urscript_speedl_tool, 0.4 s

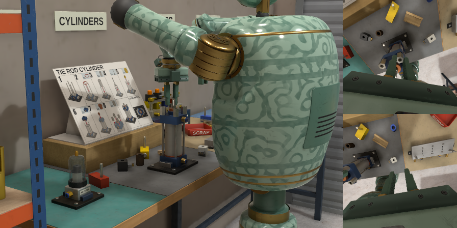R 122 225 1778, 0 100 -1, 50 0 87, 25. L 1 278 1617, 0 100 0, 93 0 36, 17. Base. Camera 506, 0 20 98, 100 0 0

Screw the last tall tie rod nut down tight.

speedl(in_tool([0.000, 0.000, 0.000, 0.00, 0.00, 0.00]), a=5) # right
rq_move(197) # right
speedl(in_tool([-0.002, -0.001, 0.000, 0.00, -0.02, 2.00]), a=5) # left
rq_move(239) # left
set_base([0.000, 0.000, 0.000])
